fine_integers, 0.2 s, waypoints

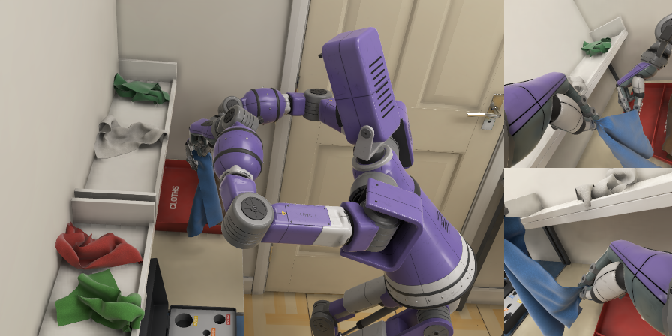R 569 -135 233, -26 73 -64, 94 35 2, 0, tips 15 39 125, 23 49 125, 8 50 126, -10 43 56. L 542 -34 370, 16 -14 -98, -85 49 -21, 0, tips 15 -41 125, 25 -49 125, 7 -46 125, -10 -43 56. Base. Camera 242 1267 1305, 10 -80 -59, -98 -19 9
56950,-13521,23349,-13317,-19320,-6461,0,1499,3933,12536,2345,4866,12518,802,4993,12631,-994,4275,5571,54160,-3430,36972,-15177,26516,-3052,0,1533,-4080,12509,2523,-4912,12537,733,-4601,12486,-997,-4340,5560,0,0,0

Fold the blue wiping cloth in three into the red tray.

57301,-15325,23765,-13926,-19808,-6355,0,1662,6021,11765,2059,3959,12146,483,3999,12139,-990,4210,5626,54236,-4288,36674,-15788,26203,-3155,0,1735,-6064,11737,2121,-3967,12175,546,-3889,12076,-996,-4346,5558,7,-14,1
